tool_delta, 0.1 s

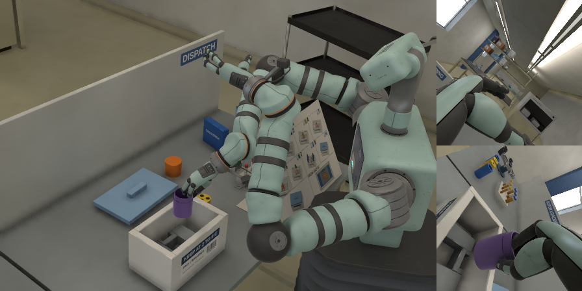R -4 971 1240, -30 93 19, -81 -15 -57, 0, tips 13 32 104, 17 44 105, 4 45 105. L 64 529 1216, -9 -8 99, 99 9 10, 81, tips 13 10 103, 18 -89 104, 3 -89 105. Base. Camera 2036, 4 54 84, 100 -7 0

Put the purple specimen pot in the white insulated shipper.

R511511505498501492500t501515494i500492497m500493497 L500500500500500500500 B500500500
